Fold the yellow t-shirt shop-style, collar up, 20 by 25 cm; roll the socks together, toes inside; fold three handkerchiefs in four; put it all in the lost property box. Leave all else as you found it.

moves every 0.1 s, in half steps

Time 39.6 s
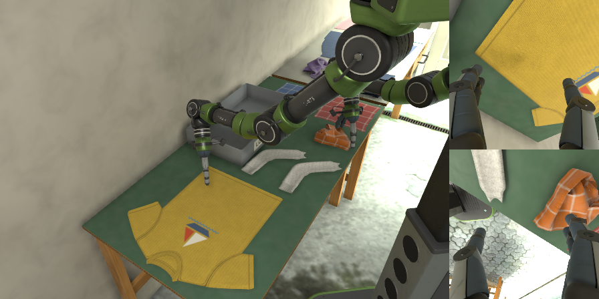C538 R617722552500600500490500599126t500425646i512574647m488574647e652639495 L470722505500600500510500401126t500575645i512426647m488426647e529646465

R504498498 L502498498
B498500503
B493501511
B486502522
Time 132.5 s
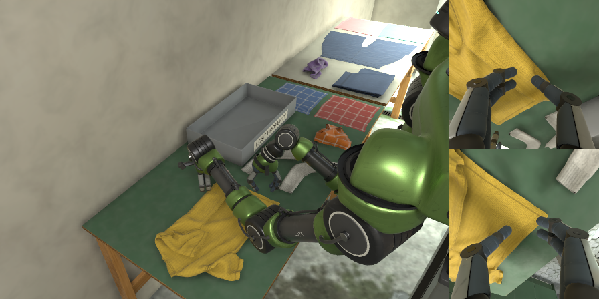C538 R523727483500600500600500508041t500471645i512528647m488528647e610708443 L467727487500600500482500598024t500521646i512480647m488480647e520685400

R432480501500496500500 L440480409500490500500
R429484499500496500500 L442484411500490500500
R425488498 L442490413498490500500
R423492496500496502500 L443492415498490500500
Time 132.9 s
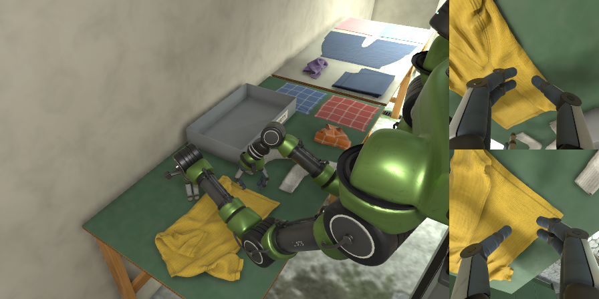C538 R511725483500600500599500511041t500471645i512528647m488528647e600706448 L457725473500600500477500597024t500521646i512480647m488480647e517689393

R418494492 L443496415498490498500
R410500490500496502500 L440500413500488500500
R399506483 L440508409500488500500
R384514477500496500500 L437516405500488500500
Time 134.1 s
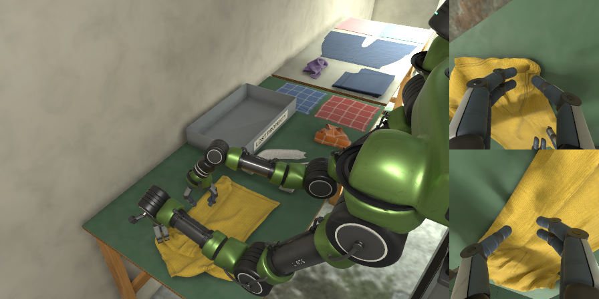C538 R466737474501600500599499515041t500471645i512528647m488528647e567690453 L433737439501600500460501592024t500521646i512480647m488480647e512694376

R494544499 L499542496
R496546501 L502546498
R498546498 L500544498
R500534500 L497532494
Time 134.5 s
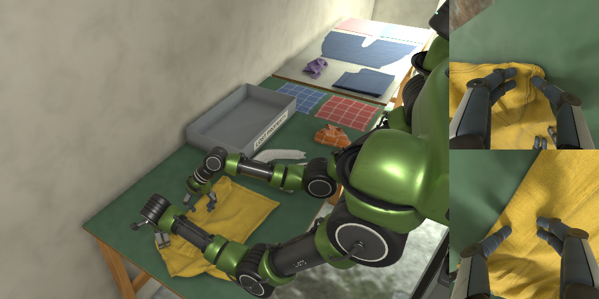C538 R465745474500600500599500515041t500471645i512528647m488528647e566690453 L433744439500600500460500591024t500521646i512480647m488480647e513694376

L494518489
L490508483
L489506481
R502504500 L488506481t500501500
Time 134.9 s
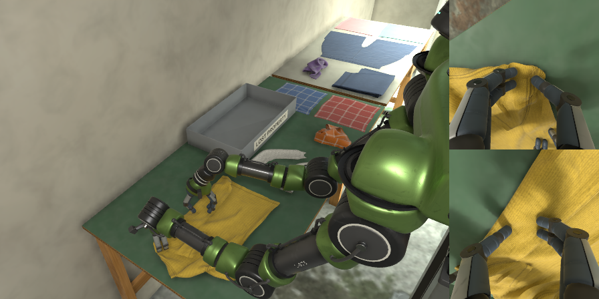C538 R465745474500600500599500515040t500471645i512528647m488528647e566690453 L431745437500600501460499591023t500520645i512481646m488480646e512694375

L488506481i500499500
L487506479
Rt500500501 L487504479
L487504477t500502501i500498501
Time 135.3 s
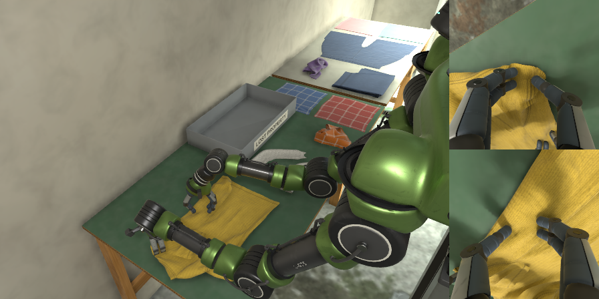C538 R465745474500600500599500515041t500470646i512528647m488528647e566690453 L429745434500600501460499591023t500521645i512481646m488481646e511694374

L487504479
L487506479t500501501m500498501
Ri500499500m500499500 L487506479i500498501
L487506477
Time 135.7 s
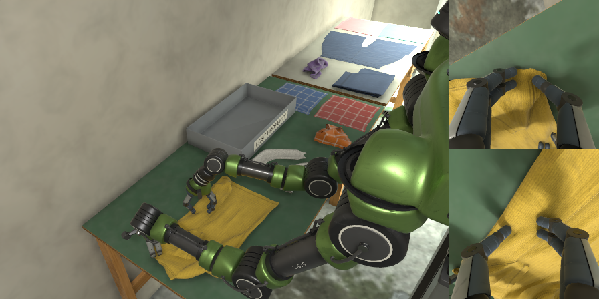C538 R465745474500600500599500515041t500470646i512528647m488528647e566690453 L427745432500600501460499592025t500522646i512480647m488481646e510694373

L487506477
Rt500501499 Lt500499500
Li500499500m500497501
Rt500502499 L499504494t500498500i500500499
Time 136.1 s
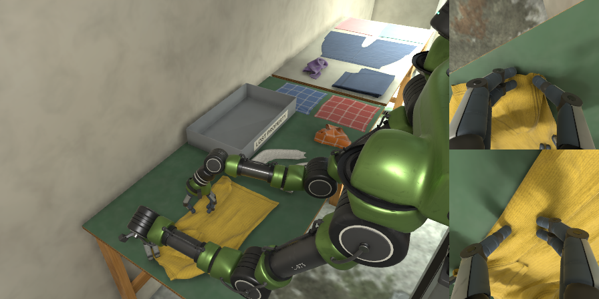C538 R465745474500600500599500515040t500470645i512528646m488527646e566690453 L425746430500600501460499592025t500522646i512479647m488481646e509693373

hold
Rm500501501 Li500501500m500496501
Lt500498499
L501492496t500503499i500497500m500492501
Rm500501500 L503474496m500491501
L507454495t500504500m500491501
L511440494500502500500i500498500
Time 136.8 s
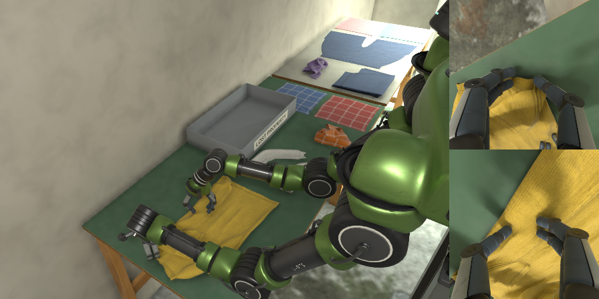C538 R465745474500600500599500515039t500471645i512528646m488528647e566690453 L426743429500600500460500591032t500524645i512477647m488474647e509693372

L517436494m500501499
L519436493m500504499
L527438490500504500500
Rt500501501 L537436487
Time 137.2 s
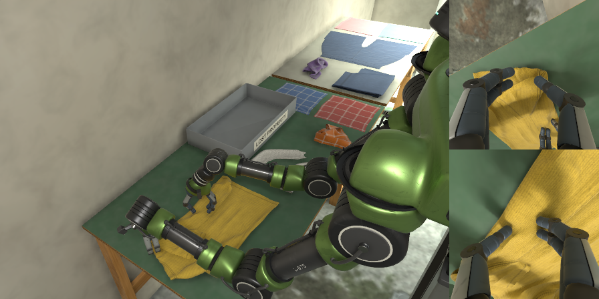C538 R465745474500600500599500515039t500471645i512528646m488528646e566690453 L428733428500600501461499592033t500525645i512476647m488475647e510694372

Rt500500501 L556436483498504500500
Ri500500501 L576434476498504498500
L595438472498506498500
L607440468
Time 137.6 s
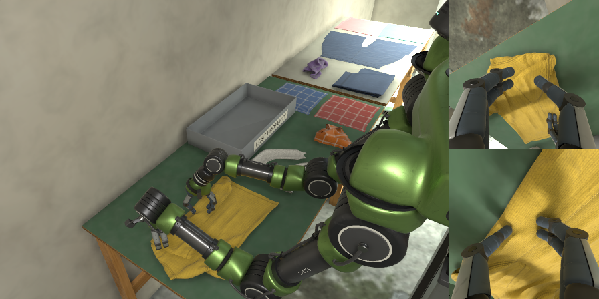C538 R465745474500600500599500515039t500471646i512528647m488528646e566690453 L439722424500600500463500593033t500525645i512476647m488476647e516698369

L613450467500506500500
L611462467
L605476468500504498500
L595486472
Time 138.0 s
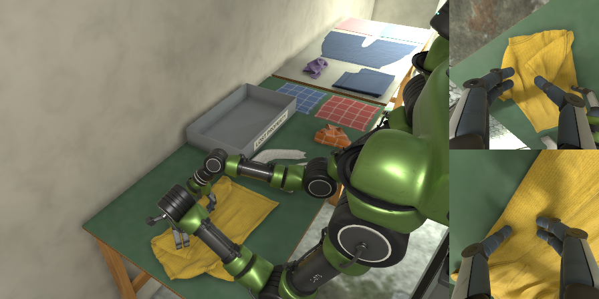C538 R465745474500600500599500515039t500471646i512528647m488528646e566690453 L456715419499600500465499594033t500525645i512476647m488476647e527703364

Rm500501501 L589494472
Rt500500499i500501500 L583500475500502498500
L581504473
L577506474500502500500
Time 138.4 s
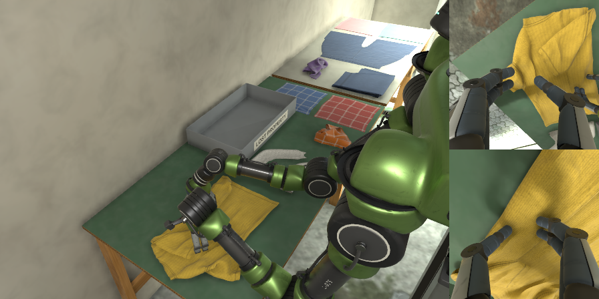C538 R465745474500600500599500515039t500471646i512528647m488528647e566690453 L468715415500600500466500594033t500525645i512476647m488476647e537706359

L575508474
Rt500499500m500501500 L573512474500502500500
L562512480
L539508487
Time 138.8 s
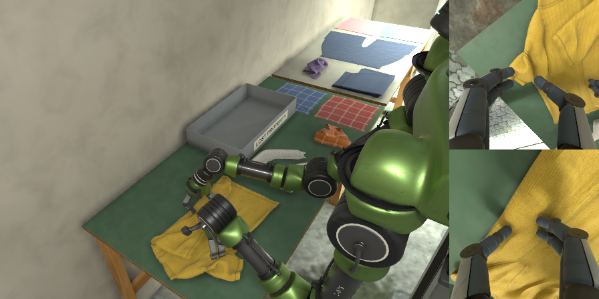C538 R465745474500600500599500515040t500471645i512528647m488528647e566690453 L481717410500600500467499594033t500525645i512476647m488476647e547708353

Ri500501500
hold
hold
R504480498500496500500m500502500 L511506493500504500500
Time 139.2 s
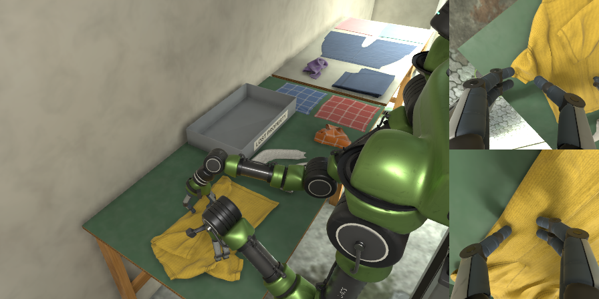C538 R465745474500600500599500515040t500471645i512528646m488528647e566690453 L483717409500600500467500595033t500525645i512476647m488476647e549708352

R505456493500494500500t500500501 L523512487500508500500
R504436487500490500500 L530518482500510500500
R504430483500490502500m500499500 L530518480500510500500
R501442480500490500500m500499500 L528518480500510500500
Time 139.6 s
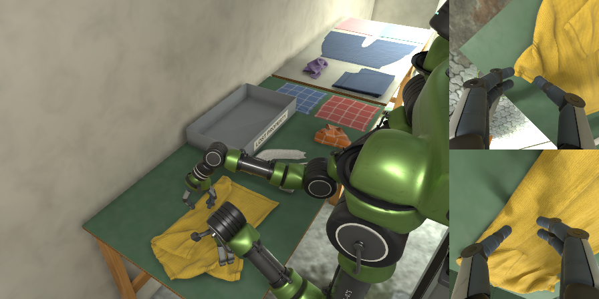C538 R465736472500600500598500520041t500470646i512528646m488529647e566690452 L487720407500600500472500596033t500525645i512476647m488476647e554709349

R501458476500488500500 L522520483500510500500
R496474466500486500500 L519520488
R494486456500482500500 L517520492500506500500
R490494441500480500500 L515520492
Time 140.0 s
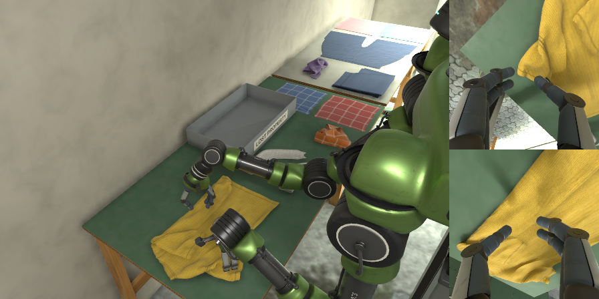C538 R464732466500600500596500528041t500471646i512528646m488528647e565689451 L490723405500600500477500597033t500525645i512476647m488476647e558709346

R487498427500480500500 L515518494
R480498412500480500500 L515518494500502500500
R477498402500480500500 L514520496
R474498394500478500500 L512520496500504500500
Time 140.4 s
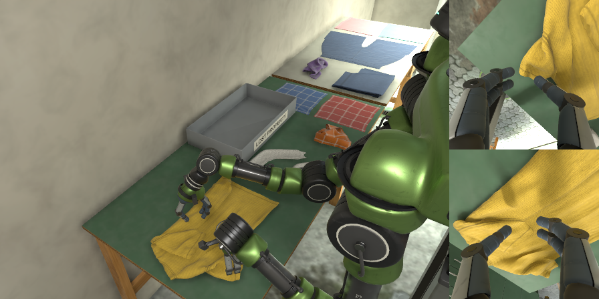C538 R461732452500600500592500539041t500471646i512528646m488528647e562688447 L492727404500600500478500597033t500525645i512476647m488476647e561708344

R472500391500478500500 L512520496
R472500391500478500500 L512520498
R472498391500478500500 L512520498500502500500
R473498399498480502500 L510522501
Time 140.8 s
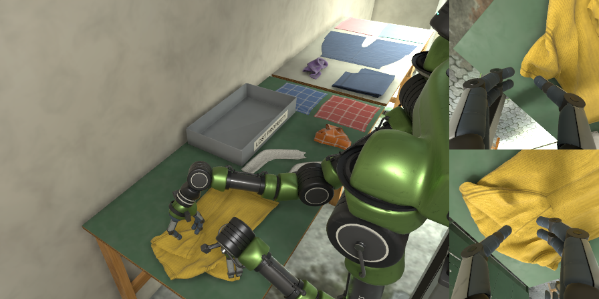C538 R456732435501600501587499550041t500471646i512528647m488528647e558685441 L493730403500600500479500598033t500525645i512476647m488476647e563708343

R474498407498480502500 L510522499500504500500
R478498422498480500500 L508524501
R482498436500480500500 L506524501
R486502451500484500500 L504526501500502500500
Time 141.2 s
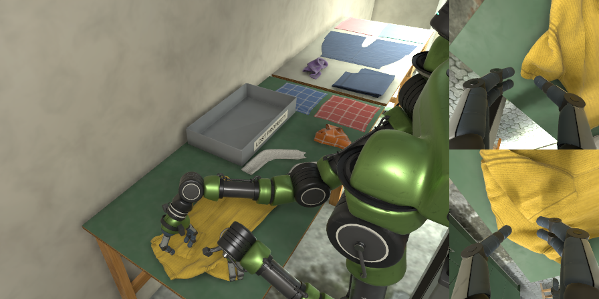C538 R452732422500600500581499559041t500471646i512528646m488528647e553680435 L494734403500600500481500598033t500525645i512476647m488476647e565708341

R489510461 L504526501
R490520469498494502500 L504528501
R490530473 L504532501
R493540477500496500500 L504534501
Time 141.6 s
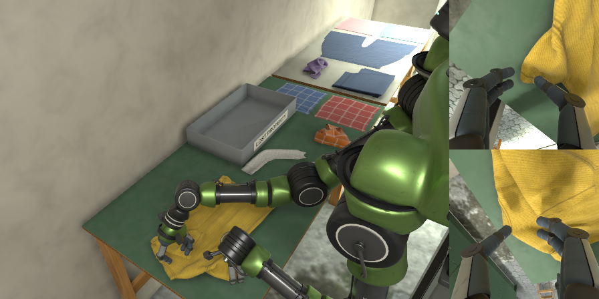C538 R449736417500600500578500562041t500471646i512528647m488528647e550677433 L495739403500600500481500598033t500525645i512476647m488476647e567708340

R493546481500496500500 L502536502
R496554484 L502538500
R499554490 L502536500
R499538494500498502500 L502526500
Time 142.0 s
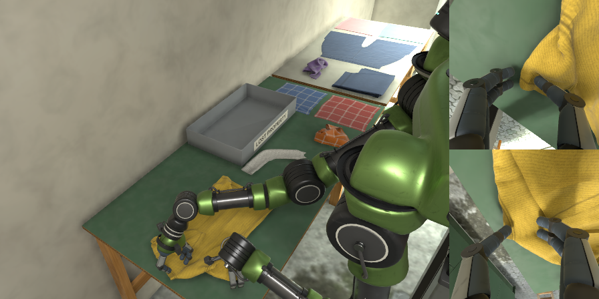C538 R448745414501600500577499564041t500471646i512528646m488528647e547673432 L494745403501600500481500598033t500525645i512476647m488476647e568707340

R502520498
hold
Ri500499500
Rt500500499
Lt500501501
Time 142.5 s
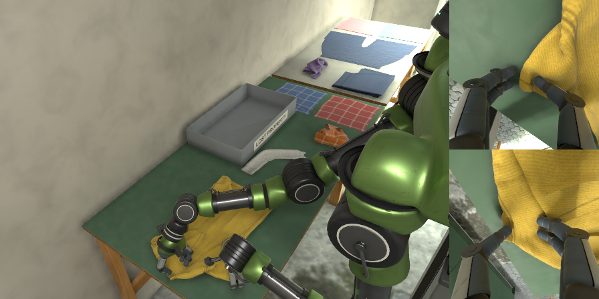C538 R448746414500600500577500564040t500471645i512529646m488528646e546672432 L494746404500600501481499598032t500524645i512476647m488476647e568707339

Lt500497501i500505500m500505500
Lt500496501
Lt500496500i500505500m500505500
Lt500495500i500505500m500505500
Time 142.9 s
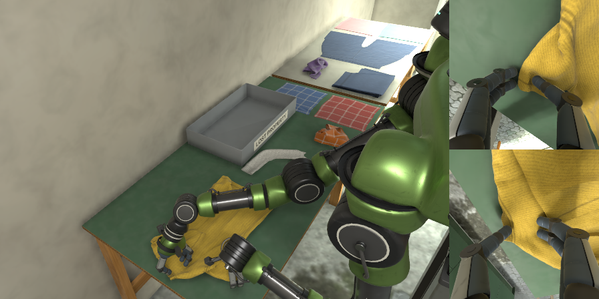C538 R448746414500600501577500564040t500471645i512529646m488528646e546672432 L494746404500600501481499598024t500522645i512481647m488480646e568707339

Rt500500501m500499501 Lt500495500i500505500m500505500
Lt500495500i500505500m500505500
Ri500498501 Lt500495500i500505500m500505500
Lt500495500i500505500m500505500
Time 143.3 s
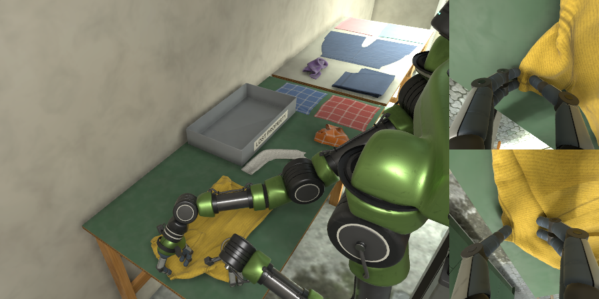C538 R448746414500600501577500564040t500471646i512528647m488528647e546672432 L494746404500600501481499598013t500516645i512486647m488486647e568707339

Rm500499500 Lt500496500i500505500m500505500
Lt500496500i500505500m500505500
Ri500499500 Lt500496500i500506500m500505500
Lt500496501i500506500m500505500
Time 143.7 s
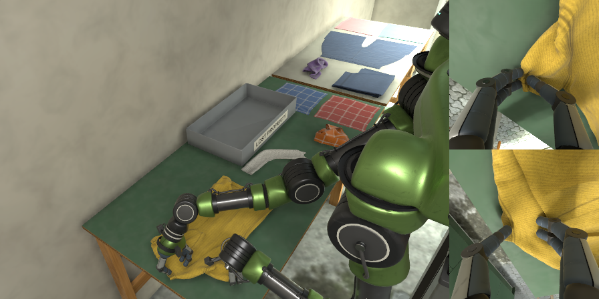C538 R448746414500600501577500564040t500471646i512528647m488528647e546672432 L494746404500600501481499598004t500512645i512492647m488491647e568707339

Lt500496501i500506500m500506500
Lt500501500i500506499m500506499
Ri500499499 Li500506499m500506499
Rt500500499 Lt500497499i500502499m500502499
Lt500486495i500509496m500509496
Lt500475488i500517491m500517491
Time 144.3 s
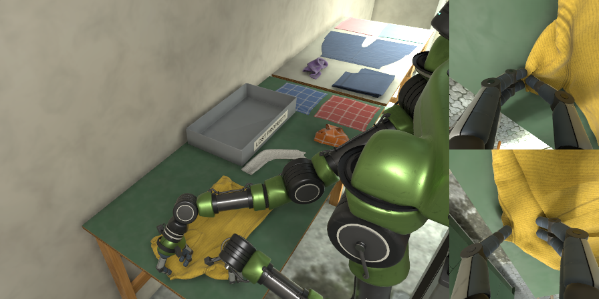C538 R448746414500600501577500564039t500471645i512527646m488528647e546672432 L494746404500600501481499598000t500510645i512497647m488496647e568707339

Lt500470482i500523487m500522487
Li500522486m500522487
Ri500501500
hold
Rm500501500 Li500522487
hold
Rt500500501i500500501
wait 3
Rm500500501
Ri500501501
hold
Ri500501500
hold
hold
L505496493498498500500
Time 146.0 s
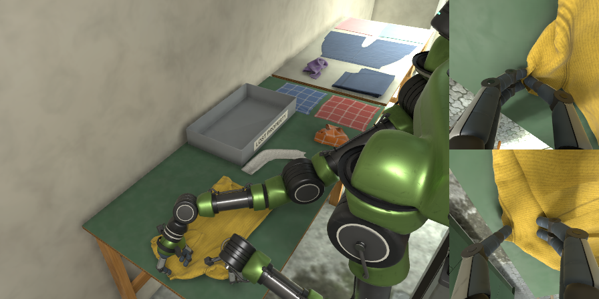C538 R448746414500600500577500564040t500471646i512528647m488528647e546672431 L494746404500600501481499598000t500509644i512497646m488496646e568707339

L507492489498496500500
L508488485498494500500
Rt500500499 L510488483500494500500
L510490483500494500500
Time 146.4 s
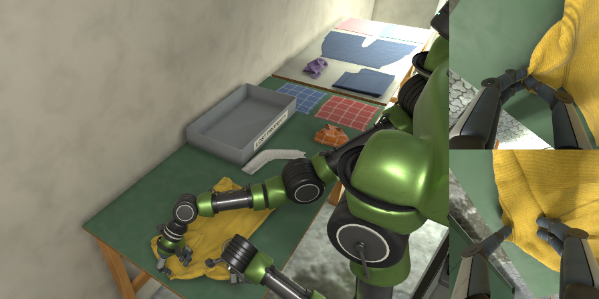C538 R448746414500600500577500564040t500471645i512528647m488528647e546672431 L496744401500600500478500598000t500509644i512497646m488497646e570707339

L512494484500494500500
Rm500499500 L512496484500492500500
L512498484500492500500
Rt500500501 L512500484500492500500
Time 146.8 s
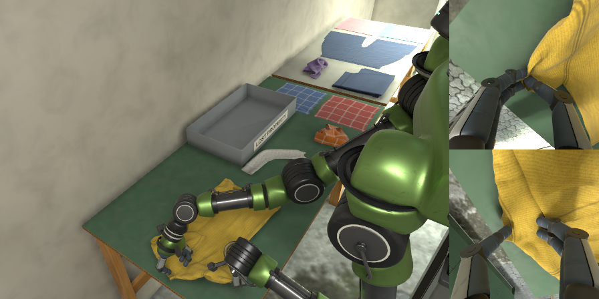C538 R448746414500600500577500564040t500471645i512528647m488528647e546672432 L497744399500600500474500597000t500509644i512497646m488497646e573706337

L512500484500492500500
L514500484500492500500
L514500484500492500500
L514500486
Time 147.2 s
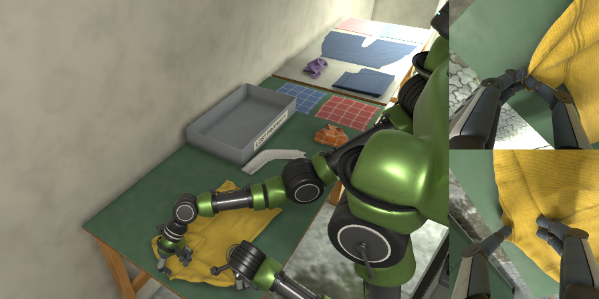C538 R448746414500600500577500564040t500471646i512528647m488528647e546672432 L499744396500600500470500595000t500509644i512497646m488497646e576705335

L514500486498494500500
hold
L507500495
Rt500500499 L504500498500498500500
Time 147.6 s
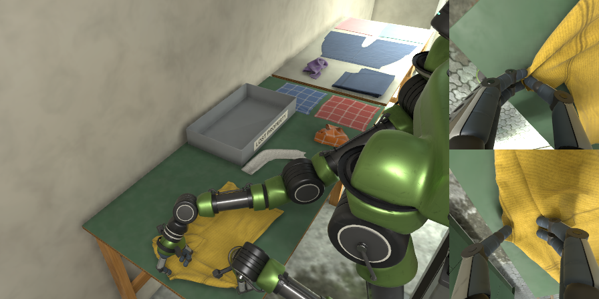C538 R448746414500600500577500564040t500471646i512528647m488528647e546672432 L500744395500600500468500595000t500509644i512497646m488497646e578705334

R504504501
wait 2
Rt500500501
hold
Rm500500499 L504498501
Rm500501500
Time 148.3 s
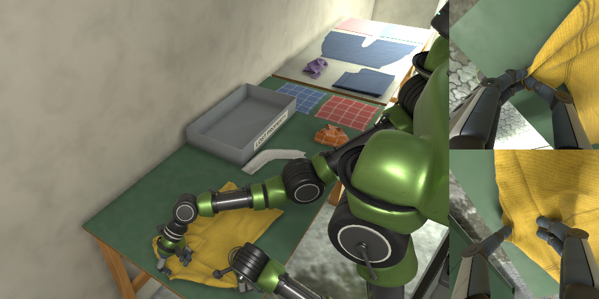C538 R448746414500600500577500564039t500471646i512528646m488528646e546672432 L500744394500600500468500595000t500509644i512497646m488497646e578704334

hold
Rt500499500
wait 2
R506484503500502500500m500500501
R507464507
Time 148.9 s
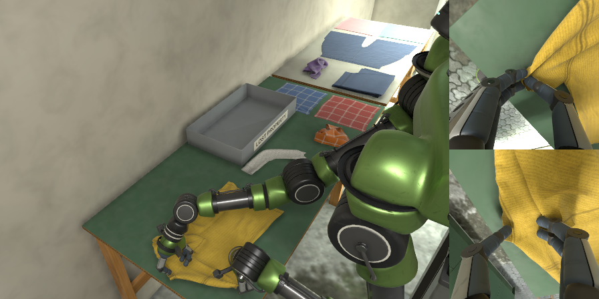C538 R448746414500600500577500564040t500471646i512528647m488528646e546673432 L500744394500600500468500595000t500509644i512497646m488497646e578704334

R509446511500504500500
R510438515500504500500
R516440518500504500500
R517442520500504500500i500499500
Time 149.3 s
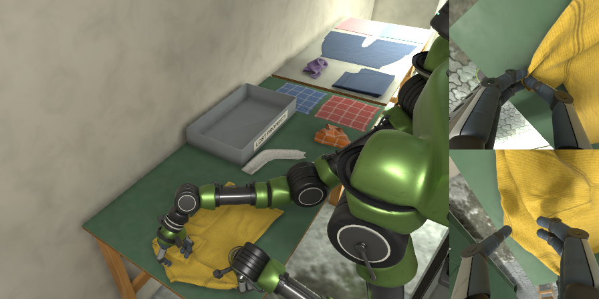C538 R450736416500600500578500562041t500471646i512529647m488528647e549677432 L500744394501600500468500595000t500509644i512497646m488497646e579704334

R524446527500508500500
R529446535500512500500
R540446545500516500500
R551444554500516500500
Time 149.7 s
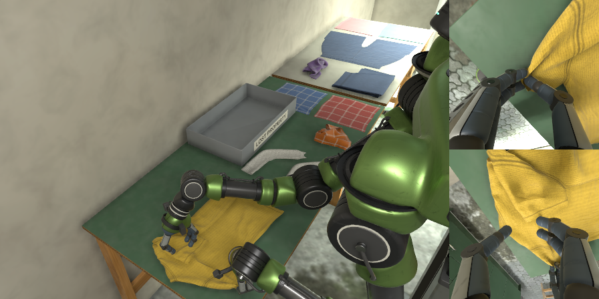C538 R453728421499600500582500558040t500471646i512528647m488528647e554681435 L500744394501600500468500595000t500509644i512497646m488497646e579704334

R563444564500516498500
R570446574500516498500
R577448579500516498500
R582452584500516500500
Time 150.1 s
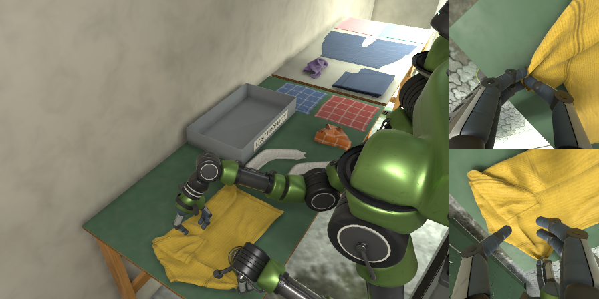C538 R465719433500600500587500549040t500471646i512528647m488528647e562688439 L500744394501600500468500595000t500509644i512497646m488497646e579704334

R584458586500516500500
R584464586500516500500
R584472584500518498500
R581480580500518498500
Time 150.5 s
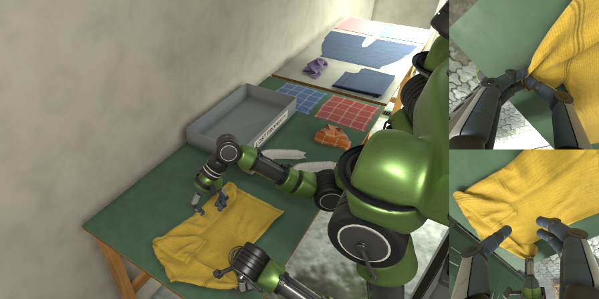C538 R478713447499600500591501541040t500471646i512528647m488528647e571695443 L500744395501600500468500595000t500509644i512497646m488497646e579704334

R578490575502516498500
R578496571502516498500
R577498569500516500500
R577498569500516500500
